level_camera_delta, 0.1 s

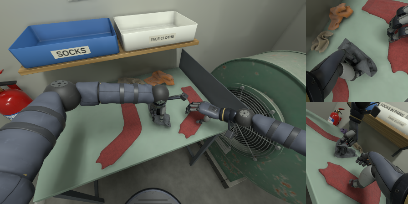R 209 542 375, -39 88 26, -73 -47 50, 62, tips 15 8 124, 21 85 125, 4 85 125, -12 86 122, -28 88 109. L 42 551 373, 3 95 -31, 3 -31 -95, 11, tips 15 -32 125, 22 -58 126, 4 -59 125, -13 -53 122, -27 -54 109. Base. Head 0 49. Camera 1400, 0 75 66, 100 0 0

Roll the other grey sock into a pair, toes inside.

R500500500500500500499t500499500r500501500l500500500 L501499508484494500489t500495499i500503499m500502499r500501500l500501500 B500500500 E501499
